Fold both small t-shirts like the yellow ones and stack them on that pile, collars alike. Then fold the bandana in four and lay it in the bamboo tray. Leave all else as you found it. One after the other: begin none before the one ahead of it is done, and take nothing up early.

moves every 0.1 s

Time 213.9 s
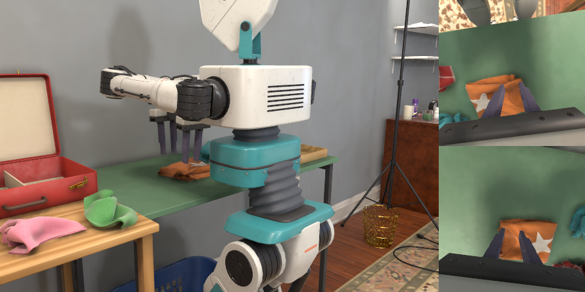C513 R450592618503600496573501568039e521520638 L474594594491599508427499432040e422519541

R497521495 L499515501
R497522496 L498518501
R497523496 L498520502
R499526497 L498522503
R500525498 L498521502
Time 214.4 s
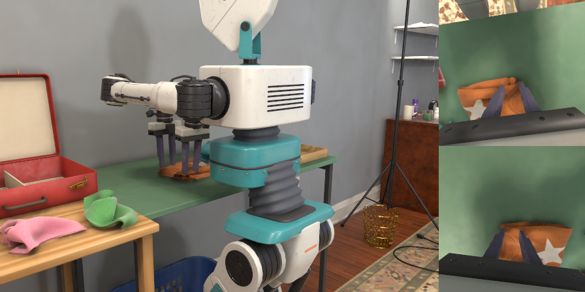C513 R449605616503600496573500568039e519526637 L473605595492599508427499432040e422525542

R500515499 L499513501
hold
R500500500
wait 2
R500502500 L500502500
R500503500 L500503500
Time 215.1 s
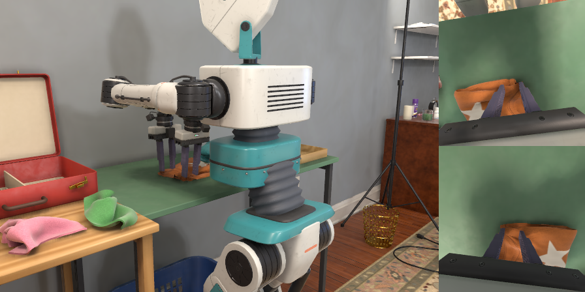C513 R449607615503600496573501568039e519528636 L473607595492599508427500432040e422526542

R500504500 L500503500
R500504499 L499503501
L499504501
R500502500
L500502500
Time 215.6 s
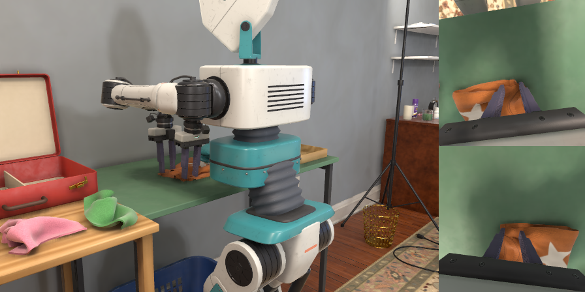C513 R449609615503600496573501568040e519529636 L473608595492599508427500432040e422527542

R500502500 L500502500
R500502500 L500503500
R500503500
hold
L499502500
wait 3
R500502500500500500494 L500502500500500500494
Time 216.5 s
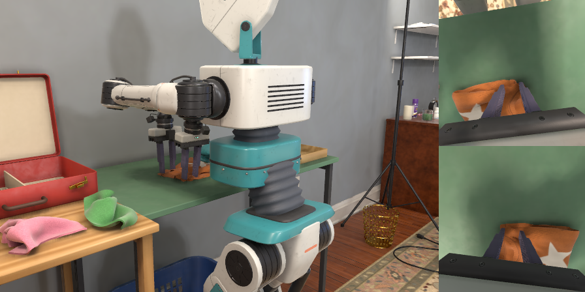C513 R449609615503600496573500568039e519529636 L473609595492599509427500432040e422528542

R500503500 L500503501
R501503501500500500490 L500503501500500500490
L501502501
R501503501499500500493 L501503501499500500492
L501503501
